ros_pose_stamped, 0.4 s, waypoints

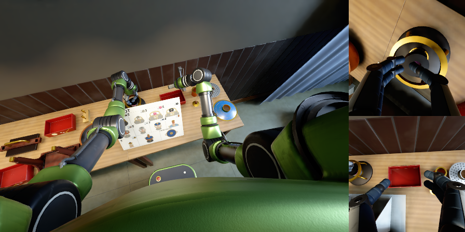R 622 -151 243, 57 7 -82, 12 -99 0, 71, tips 0 -45 145, 12 44 146, -12 44 146. L 677 181 82, -16 28 -94, 46 -83 -33, 8, tips 0 13 145, 12 -13 146, -12 -13 147. Base. Camera 96 -14 907, 43 -10 -90, -22 -98 0
right_pose: {position: {x: 0.6221, y: -0.1513, z: 0.2426}, orientation: {x: -0.952, y: -0.059, z: -0.298, w: 0.017}}
right_gripper: {position: 0.0713}
right_thumb: {thumb_x: 0.0000, thumb_y: -0.0447, thumb_z: 0.1450}
right_index: {index_x: 0.0115, index_y: 0.0437, index_z: 0.1462}
right_middle: {middle_x: -0.0115, middle_y: 0.0438, middle_z: 0.1464}
left_pose: {position: {x: 0.6767, y: 0.1810, z: 0.0825}, orientation: {x: -0.955, y: -0.247, z: 0.045, w: 0.160}}
left_gripper: {position: 0.0084}
left_thumb: {thumb_x: 0.0000, thumb_y: 0.0129, thumb_z: 0.1449}
left_index: {index_x: 0.0115, index_y: -0.0126, index_z: 0.1465}
left_middle: {middle_x: -0.0115, middle_y: -0.0126, middle_z: 0.1465}
base: {forward: 0.0000, left: 0.0000, turn_left: 0.000}

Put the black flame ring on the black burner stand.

right_pose: {position: {x: 0.6220, y: -0.1513, z: 0.2427}, orientation: {x: -0.952, y: -0.059, z: -0.299, w: 0.016}}
right_gripper: {position: 0.0724}
right_thumb: {thumb_x: 0.0000, thumb_y: -0.0455, thumb_z: 0.1449}
right_index: {index_x: 0.0115, index_y: 0.0441, index_z: 0.1462}
right_middle: {middle_x: -0.0115, middle_y: 0.0441, middle_z: 0.1464}
left_pose: {position: {x: 0.6772, y: 0.1810, z: 0.0639}, orientation: {x: -0.955, y: -0.247, z: 0.043, w: 0.160}}
left_gripper: {position: 0.0000}
left_thumb: {thumb_x: 0.0000, thumb_y: 0.0039, thumb_z: 0.1416}
left_index: {index_x: 0.0115, index_y: -0.0037, index_z: 0.1426}
left_middle: {middle_x: -0.0115, middle_y: -0.0040, middle_z: 0.1435}
